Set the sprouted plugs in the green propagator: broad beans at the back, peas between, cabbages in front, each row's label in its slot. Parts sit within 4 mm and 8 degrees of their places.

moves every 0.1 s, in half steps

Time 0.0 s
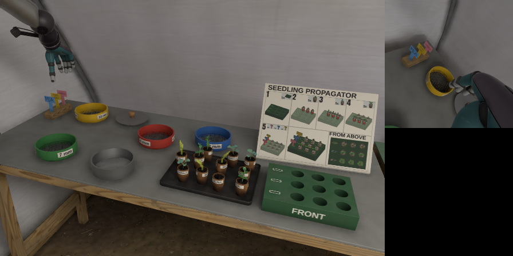C526 R376595545500600500494500600096t515488623i521606624m504606625r487607622l472604602e342489460

R501500498
B500498499
B498493497
B496485495
R504498497 B494477492
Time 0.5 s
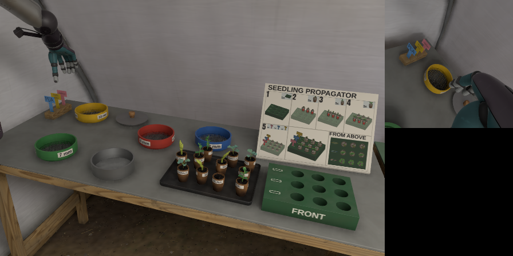C526 R380595544501600500495500600096t515488623i521606624m504606625r487607622l472604602e345489460

B493469490
B491462487
B490455485
B488450482
B486445481
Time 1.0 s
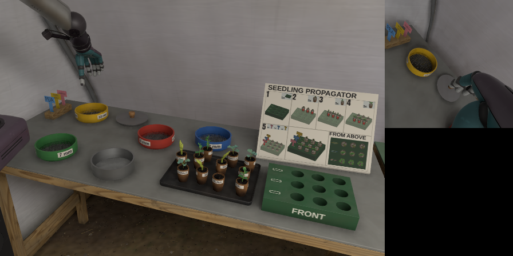C526 R405595538500600500500500600096t515488623i521606624m504606625r487607622l472604602e367489455

B485440479
B484435478
B483432476
B482430475
B482428475
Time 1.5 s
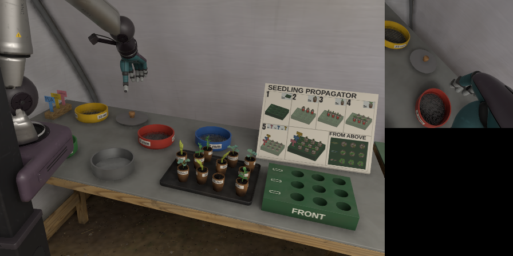C526 R453595523500600500509500600096t515488623i521606624m504606625r487607622l472604602e403489445

B482427475
B482427475
B482428475
B483430475
B483433476
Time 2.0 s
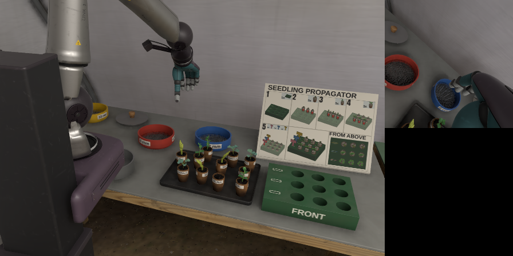C526 R498595504500600500518500598096t515488623i521606624m504606625r487607622l472604602e442489431

B484436477
B485440479
B486444481
B488450483
B489456485
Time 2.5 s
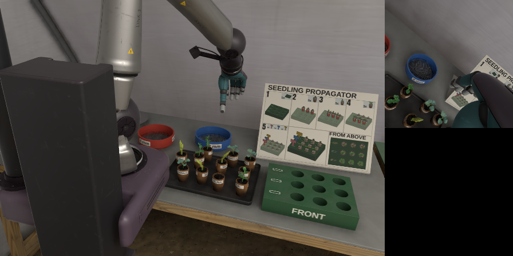C526 R530595488500600500524500597096t515488623i521606624m504606625r487607622l472604602e472489417

B491463487
B493469489
B495477492
B496485495
B498493497
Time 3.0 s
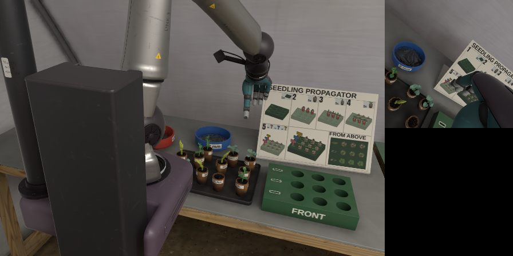C526 R547595478500600500528500596096t515488623i521606624m504606625r487607622l472604602e487489409

hold
hold
hold
hold
hold
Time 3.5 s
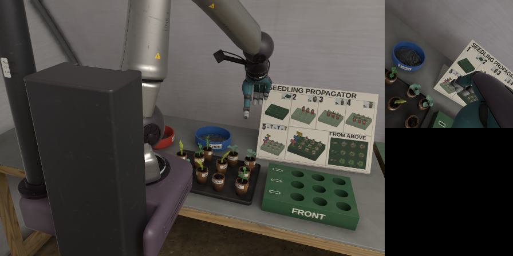C526 R547595478500600500528500596096t515488623i521606624m504606625r487607622l472604602e487489409

hold
Ri501500500r500487501l500497502
Ri502500500m501500500r500460494l502476507
Ri502500500m502500500r502439468l506444494
Rr503450451l507439465
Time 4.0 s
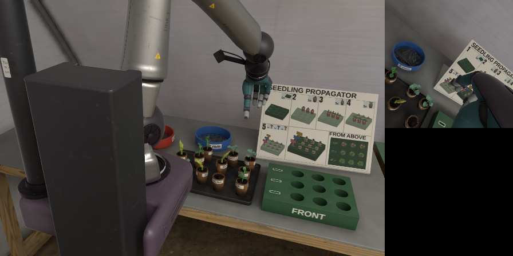C526 R547595478500600500528500596096t515488623i523605624m505606625r488552603l476560605e487489409

Rr502477453l504463454
Rl501491465
Rr500500491l500500488
Rt500502501i501497501m500498500l501501495
R485512499t500512501i500485501m500488500
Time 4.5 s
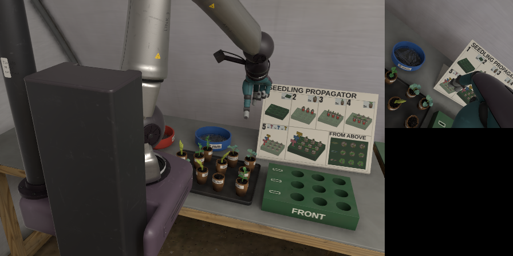C526 R547595478500600500528500596096t515489623i524604625m506605625r490540566l479538561e487489409

R466532500t500511501
R435560503t500513501i500489500m500488500
R410584506t500512500i500490500m500488500
R404592505t500512500i500490500m500488500
R415584501500500500500t500501500i500500499m500499500
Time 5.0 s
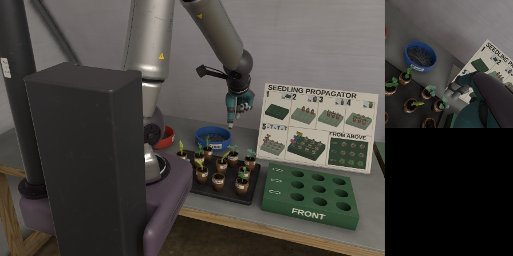C526 R534607479500600500528500596059t515509625i523582626m506584625r490540566l479539560e488489410

R428572499t500515499i500494499m500493499r500500498l500500498
R435566498t500503500i500497500m501496500r500500499l500500499
R437566498t500503500e522512544
R436570499t500497500r500500501l500500501e508516568
R438574500e495520588
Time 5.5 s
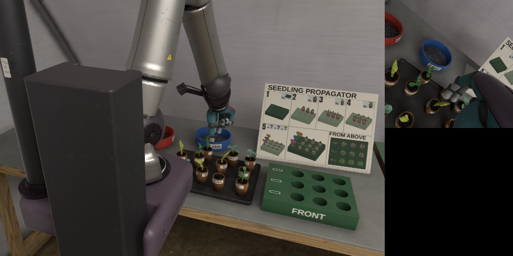C526 R521621480499600500527500596052t515513625i523580625m507581625r490540566l478539559e494491416

R447572501e489526599
R460566499e485528599
R476548498e486524576
Re487516548
hold
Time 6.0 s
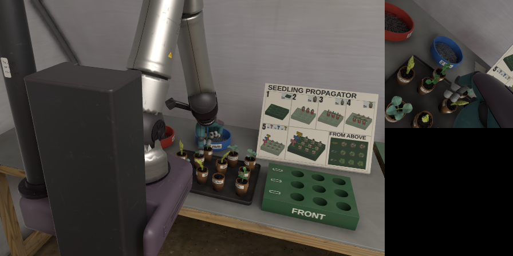C526 R514631480500600500528500596052t515513624i523580625m507581625r490540566l478539560e492496432

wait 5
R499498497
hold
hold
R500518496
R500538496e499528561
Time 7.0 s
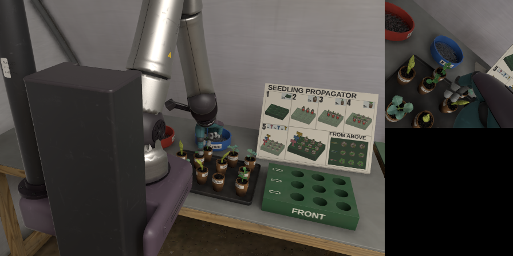C526 R514632480500600500528500596052t515513624i523580625m507581625r490540566l478539560e491496433

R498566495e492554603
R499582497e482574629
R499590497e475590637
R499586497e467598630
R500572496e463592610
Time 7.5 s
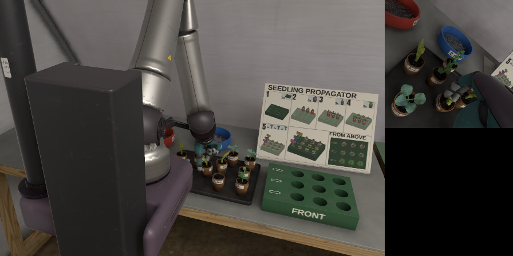C526 R514646480500600500528500596052t515513624i523580625m507581625r490540566l478539560e489509455

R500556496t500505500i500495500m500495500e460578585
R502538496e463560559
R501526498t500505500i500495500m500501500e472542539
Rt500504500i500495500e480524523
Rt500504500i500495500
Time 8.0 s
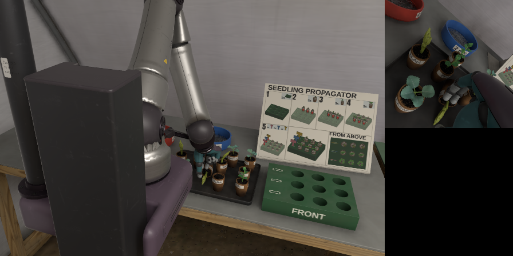C526 R514654479500600500528500596040t515519624i523573625m507576624r490540566l478539560e483520467

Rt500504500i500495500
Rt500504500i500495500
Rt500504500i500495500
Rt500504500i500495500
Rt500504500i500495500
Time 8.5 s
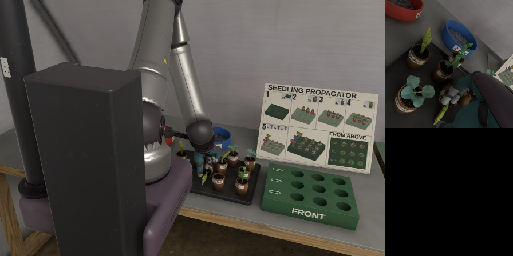C526 R514654480500600501528499596032t515524625i523566625m507577624r490540566l478539560e482521468

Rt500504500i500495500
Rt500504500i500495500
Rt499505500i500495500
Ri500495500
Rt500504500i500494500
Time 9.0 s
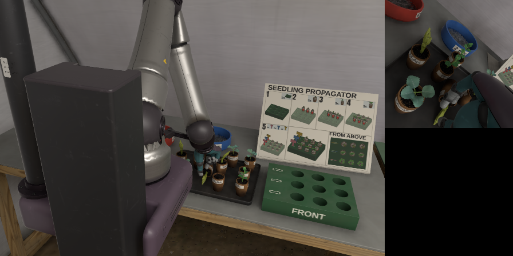C526 R514654480500600501528499596021t515531625i523558626m507577624r490540566l478539560e482521468

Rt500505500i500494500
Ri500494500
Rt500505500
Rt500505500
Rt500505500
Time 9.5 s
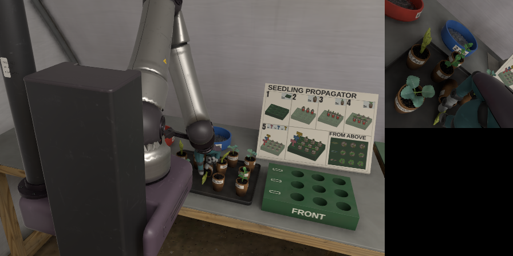C526 R514654480500600501528499596010t515538625i523551626m507577624r490540566l478539560e482521468

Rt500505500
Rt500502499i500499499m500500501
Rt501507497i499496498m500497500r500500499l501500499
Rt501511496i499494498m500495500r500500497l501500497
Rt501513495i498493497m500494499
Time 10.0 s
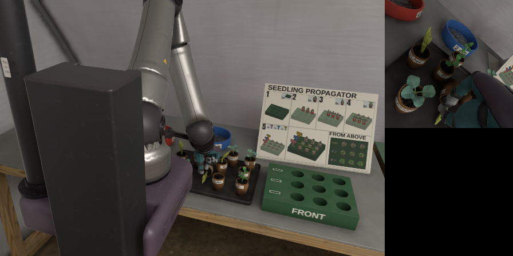C526 R514654480500600500528500596003t515544623i524550626m507573624r490540564l479539558e482521468

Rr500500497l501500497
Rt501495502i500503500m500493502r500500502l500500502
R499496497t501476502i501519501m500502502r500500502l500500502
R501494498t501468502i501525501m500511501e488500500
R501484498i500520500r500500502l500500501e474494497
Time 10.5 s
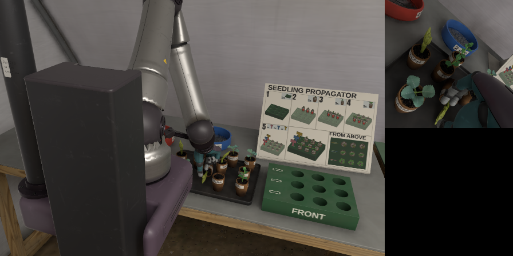C526 R514654479500600500528500596027t515527625i525566626m507572626r490540565l479539559e482521468

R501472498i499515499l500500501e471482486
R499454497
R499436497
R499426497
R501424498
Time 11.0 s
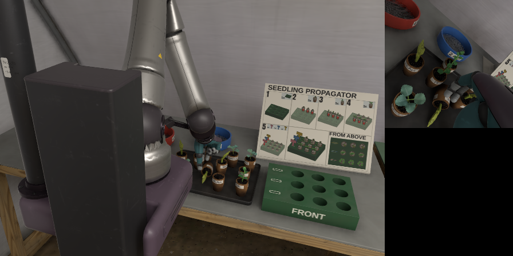C526 R514644480500600500528500596052t514513625i524580625m507580625r490540566l479539560e477513461

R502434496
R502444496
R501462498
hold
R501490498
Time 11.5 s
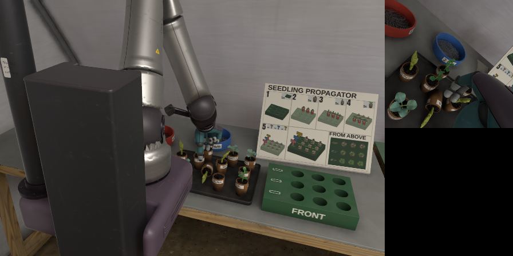C526 R514636479500600500528500596052t514513625i524580625m507580625r490540566l479539560e476503449

hold
hold
R519494511503510504500
R538490526506524510500
R559488539511542517500
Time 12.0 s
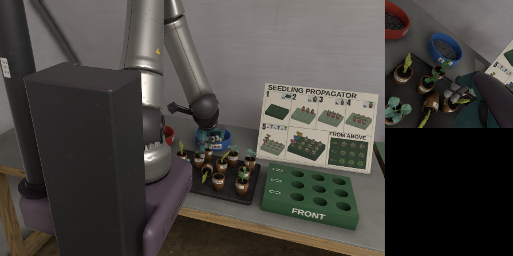C526 R517635482498600502534499594052t514513625i524580625m507580625r490540566l479539560e477503448

R567490544514556524500e542504502
R569492545516562525500e543506505
R567496544516562525500e539510508
R559504537512552520500e532516517
R549512531509540516500
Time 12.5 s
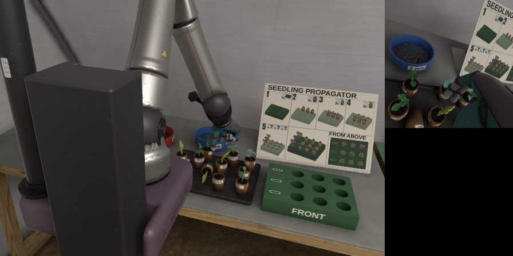C526 R529634490485598514566499575052t514513625i524580625m507580625r490540566l479539560e485504450

R532512520
R518508510504514505500
hold
hold
hold
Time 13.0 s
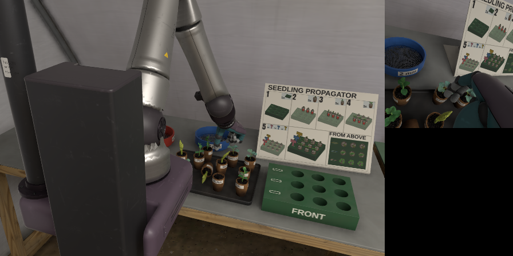C526 R532635493483597518572500569052t514513625i524580625m507580625r490540566l479539560e487506452

hold
R500514500
R500530500
R500552500
R500566500
R501572498e512568566
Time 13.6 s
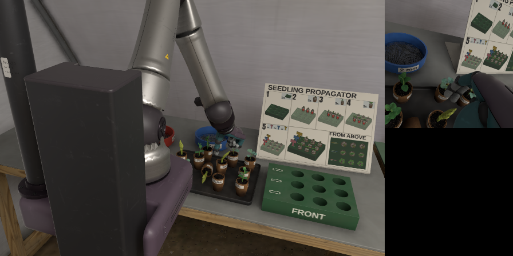C526 R532642493483597517572500569052t514513625i524580625m507580625r490540566l479539560e487512459

R501570498e513568560
R501560498
R500548496t501507500i500495500m500495500
R499532497
R499520497t500506500i500495500m500495500
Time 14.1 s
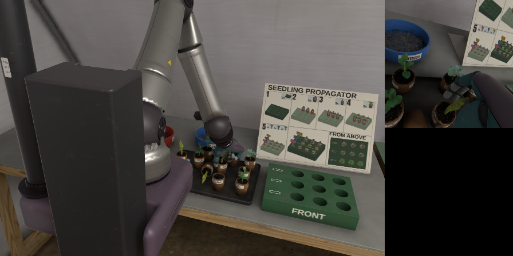C526 R532653493483597518572500569044t515518625i524577625m507576625r490540566l479539560e489523468

Rt500505500i500495500m500495500
R501504498t500504500i500495500m500495500
Rt500505500i500495500m500495500
Rt500499500i500495500m500501500
Rt500504499i500499500m500499500
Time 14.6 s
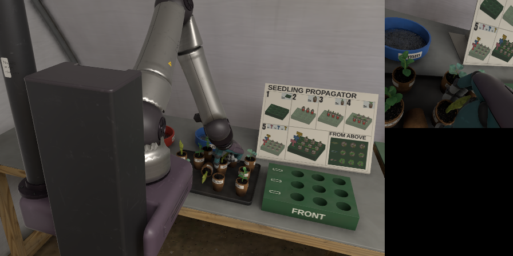C526 R532654493483597518572500569036t515520625i524571626m507572626r490540566l479539560e489524469

Rt501510498i500497499m500496499r500501498l500500499
Rt501516497i499495499m499493498r500500497l501500497
Rt501511498i499495499m499495498r500500497
Rt501511498m500494498r500500497l501501497
Rr500500497l501501497
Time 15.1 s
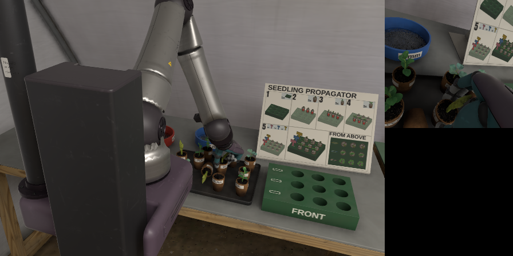C526 R532654493483597518572500569034t515523625i524571626m506572625r490540562l479540556e489524469

R501496498t500511498i500494499r500500497
R501480498r500500497l500500498
R502458496t500512498r500500497l500500498
R509428496t501512497l500500498
R524406493t501513497r500501498l500501498e511412417
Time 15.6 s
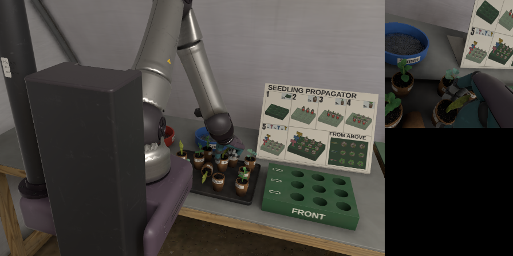C526 R532648493483597518572500569034t515523624i524571625m507572625r491540558l479540552e489520466

R552394488m499493498
R583394482
R614404476i499494498r499501499l500501499
R633416473t502514497m500493498
R647432469i499493498r499501499
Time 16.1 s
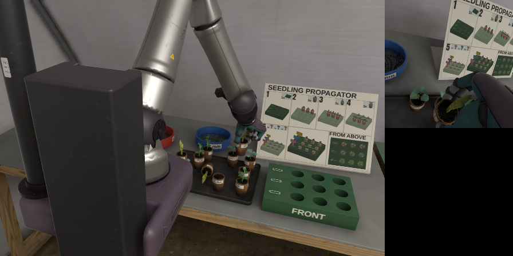C526 R550630490483597518572500569033t515523624i524571625m506572625r490541557l478542551e497505447

R653448465r500502499
R656464465
R656480465t501515497
R654500464
R647520464
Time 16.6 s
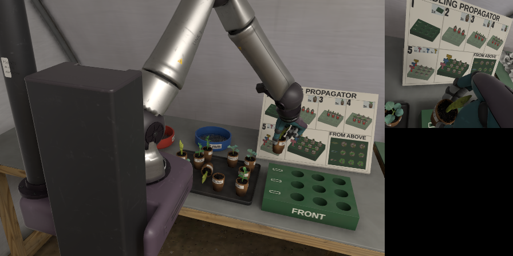C526 R577624484483597518572500569033t515523624i524571625m506572625r490543556l478542551e512508442

R626542469
R598560476
R563566484
R534560491
R515542494
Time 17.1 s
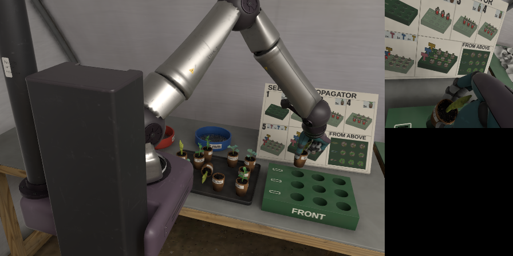C526 R595635480483597517572500569033t515523624i524571625m506572625r490543556l478542551e527520444

hold
hold
hold
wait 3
R496498500
hold
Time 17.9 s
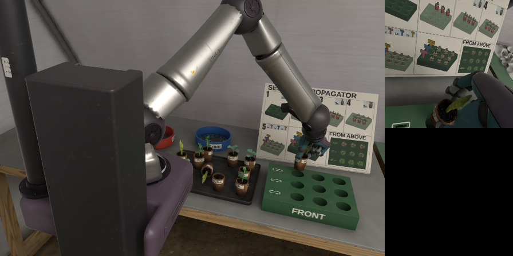C526 R596638480483597518572500569033t515523624i524571625m506572625r490543556l478542551e528522444

hold
hold
hold
R496510498
R496522498
R496538498
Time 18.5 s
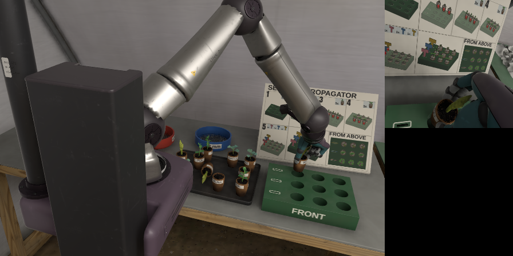C526 R595639480483597517572500569033t515523624i524571625m506572625r490543556l478542551e529523444

R498546499
R498548499
R498546499e518534512
R498536499
R496528498
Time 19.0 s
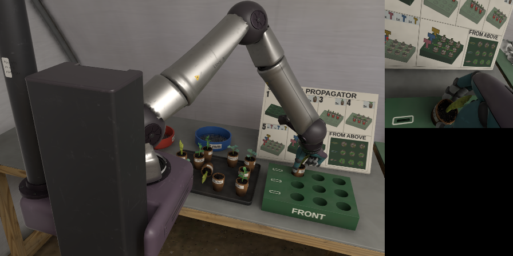C526 R595648480483597517572500569033t515523624i524571625m506572625r490543556l478542551e533529446

R498518499
R496512498t501511498i499494499m500494499
R498504499t500504500i499498500m500498500
R498498499t500499500i500501500m500501500
Rt500497500i500503500m500503500
R499496497t500495500i500505500m500505500
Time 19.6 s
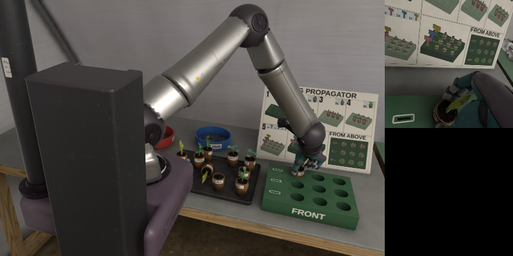C526 R595650480483597517572500569037t515521625i524572625m506573625r490543556l478542551e534530446

Rt500491500i500509500m500509500r500498503l500499504
Rt500493500i500506500m500506500r500497504l500499503
Rt500496500r500499505l501498506
R498498499r500499503l500500503
R498494499l500500503
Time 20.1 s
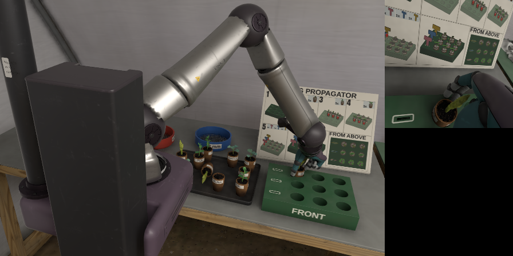C526 R595650480483597518572500569052t515513625i524580625m506581626r490541561l479540556e534530446

R498478499r500500502l500500502
R496454500500498500500r500500502
R491420500500490496500r500500502
R481394501503478490500r500500502l500500501
R460382503505462482500r500500502
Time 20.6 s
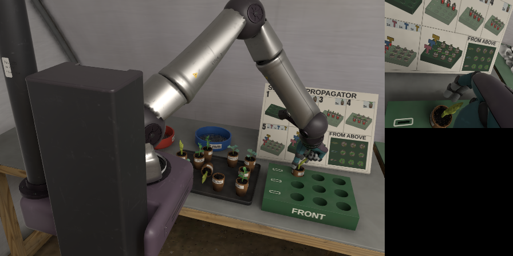C526 R595640480484597517570498572053t515513625i524580625m506581626r490540564l478540558e530524444

R434386505506446476500r500500502
R412406507509436471500l501499501
R399430509510430469500e451442469
R397454510511426467500
R396470511509424466500
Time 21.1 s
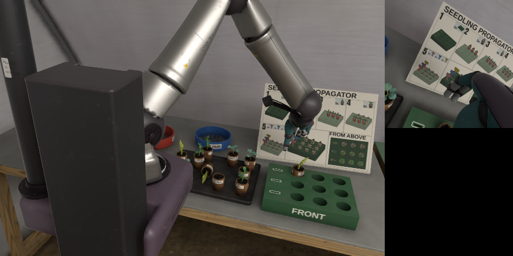C526 R580623482496598518535484592053t515513625i524580625m506581626r490540566l479539560e520511438

R397482510510424465500
R399492509510424465500
R403498506511426467500
R405504507511426467500
R405510507511426467500
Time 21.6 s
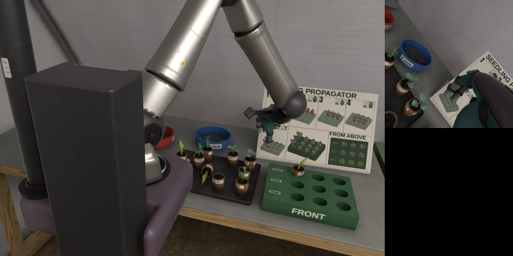C526 R562621484508596525482477596053t515513625i524580625m506581626r490540566l479539560e516507435

R406514505511424467500
R406516505511424467500
R409520505510428469500
R420522504507440474500e524496465
R436522501504452480500e558498415
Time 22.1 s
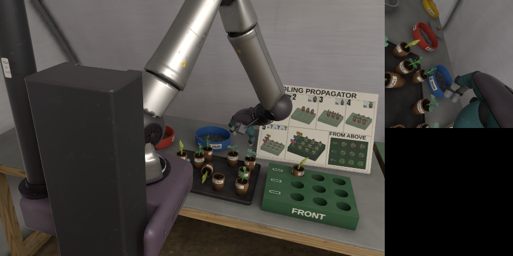C526 R545625486513592536436480574053t515513625i524580625m506581626r490540566l479539560e516507435

R452514501505464482500e580502379
R462508502506468485500e578510383
R464506503506470485500e568518400
R447518505507462483500e573536408
R424532506508450477500e580554416
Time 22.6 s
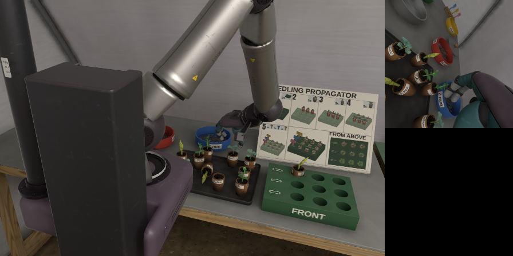C526 R536628487514590542419486557053t515513625i524580625m506581626r490540566l479539560e529508415

R409546507510442474500e587570433
R407556511510444474500e582580458
R422558510509454480500e572580480
R443558508506468485500e561576492
R464544503505480491500e542556498
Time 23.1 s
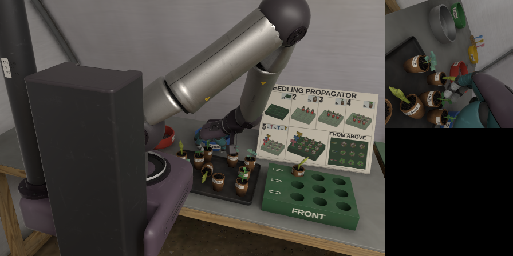C526 R521639489512586550404498526053t515513625i524580625m506581626r490540566l479539560e544522407

Re525534500
hold
hold
hold
hold
R500508496500498500500e507512499
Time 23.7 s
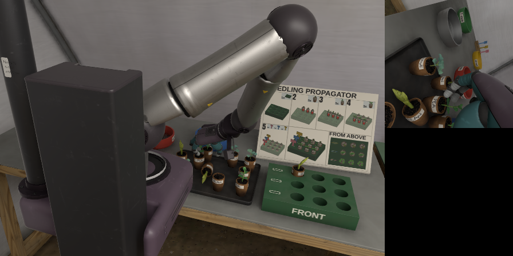C526 R518642489511585552402500522053t515513625i524580625m506581626r490540566l479539560e548527407

R501520494500494500500e514524499
R503536495e526544498
R503550495498494499500e534558496
R502562496e539572496
R499568497e540580494
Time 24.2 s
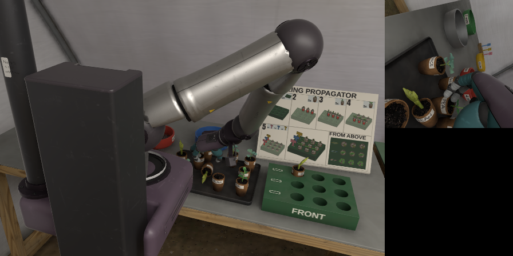C526 R519648489510585552402500519053t515513625i524580625m506581626r490540566l479539560e552534406

R498564499e535578494
R498554499t500505500i500495500m500495500e528568490
R498538499
R498524499t500505500i500495500m500495500
Rt500505500i500495500m500495500
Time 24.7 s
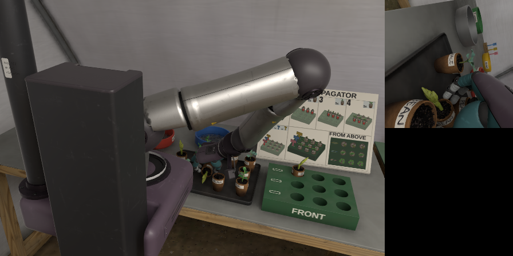C526 R519659489510585552402500519043t515517625i524575625m506576626r490540566l479539560e557547405

Rt500505500i500495500m500495500
Rt500505500i500495500m500494500
Rt500501500i499500500m500494500
Rt501506499i499498500m500498499
Rt501514497i499495499m500495498r500500498l500500498
